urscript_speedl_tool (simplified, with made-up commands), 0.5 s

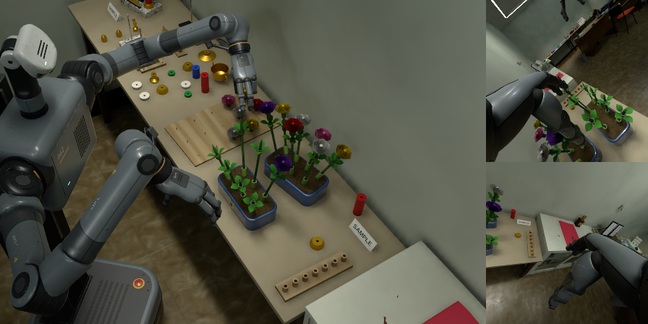R -109 1073 790, 0 100 0, 98 0 -19, 96, tips 17 -13 122, 29 106 123, 6 107 125, -18 107 121. L 10 1215 1309, 7 96 -25, -25 26 93, 96, tips 17 12 122, 29 -105 123, 6 -100 125, -13 -40 66. Base. Camera 2333, 1 76 65, 100 -1 0

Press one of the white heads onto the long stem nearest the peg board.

right: speedl(in_tool([0.000, 0.000, 0.000, 0.00, 0.00, 0.00]), a=5)
right: rq_move(0)
right: set_thumb([0.000, 0.000, 0.000])
right: set_index([0.000, 0.000, 0.000])
right: set_middle([0.000, 0.000, 0.000])
right: set_ring([0.000, 0.000, 0.000])
left: speedl(in_tool([0.009, 0.077, 0.037, 0.02, -0.06, -0.21]), a=5)
left: rq_move(59)
left: set_thumb([0.000, -0.030, 0.003])
left: set_index([-0.002, 0.036, 0.003])
left: set_middle([0.000, 0.027, -0.001])
left: set_ring([0.000, 0.000, 0.000])
set_base([0.000, 0.000, 0.000])
